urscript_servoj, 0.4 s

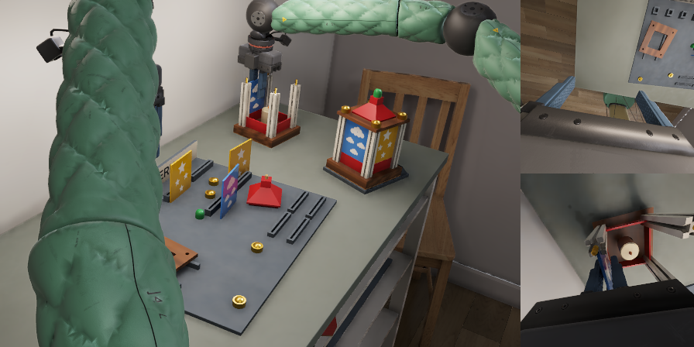R joints 112 39 -125 59 -65 82 109, 988 -482 106, 0 0 -100, -99 11 0, 15. L joints 118 59 -90 105 111 -109 49, 687 362 340, 0 0 -100, 0 -100 0, 110. Torso joints 530. Base. Camera 216 852 709, 42 -77 -48, -85 -52 8
servoj([1.9573, 0.6825, -2.1785, 1.0293, -1.1327, 1.4272, 1.9032]) # right
rq_move(221) # right
servoj([2.0668, 1.0370, -1.5719, 1.8260, 1.9293, -1.9071, 0.8505]) # left
rq_move(0) # left
set_torso([0.530])
set_base([0.000, 0.000, 0.0000])

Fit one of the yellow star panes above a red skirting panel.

servoj([1.9618, 0.6816, -2.1769, 1.0291, -1.1321, 1.4328, 1.9040]) # right
set_base([0.000, 0.000, 0.0003])
